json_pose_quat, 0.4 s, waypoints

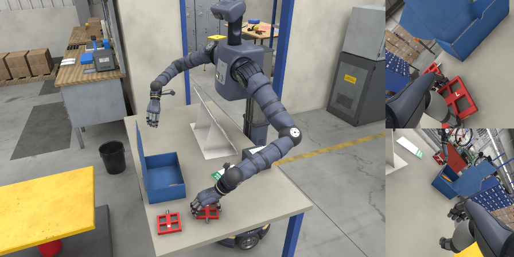R 493 -105 954, 18 5 -98, 21 97 9, 52, tips 15 13 124, 21 80 126, 4 80 125, -12 81 121, -28 83 109. L 389 515 836, 2 0 -100, -95 31 -2, 92, tips 15 9 124, 21 -98 125, 4 -99 125, -13 -99 121, -27 -93 107. Base. Camera 634 1272 1720, -22 -83 -51, -96 28 -5
{"right": {"position": [0.493, -0.105, 0.954], "rotation": [0.089, 0.112, 0.989, 0.035], "gripper": 0.052, "thumb": [0.015, 0.013, 0.124], "index": [0.021, 0.080, 0.126], "middle": [0.004, 0.080, 0.125], "ring": [-0.012, 0.081, 0.121], "little": [-0.028, 0.083, 0.109]}, "left": {"position": [0.389, 0.515, 0.836], "rotation": [0.006, -0.587, 0.810, -0.006], "gripper": 0.092, "thumb": [0.015, 0.009, 0.124], "index": [0.021, -0.098, 0.125], "middle": [0.004, -0.099, 0.125], "ring": [-0.013, -0.099, 0.121], "little": [-0.027, -0.093, 0.107]}, "base": [0.000, 0.000, 0.000]}

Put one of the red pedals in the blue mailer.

{"right": {"index": [0.021, 0.081, 0.125], "ring": [-0.013, 0.081, 0.122]}, "left": {"position": [0.391, 0.507, 0.880], "rotation": [0.010, -0.593, 0.805, -0.006], "gripper": 0.077, "thumb": [0.015, -0.024, 0.127], "index": [0.020, -0.080, 0.126], "middle": [0.004, -0.089, 0.125], "ring": [-0.012, -0.093, 0.122], "little": [-0.027, -0.094, 0.107]}}
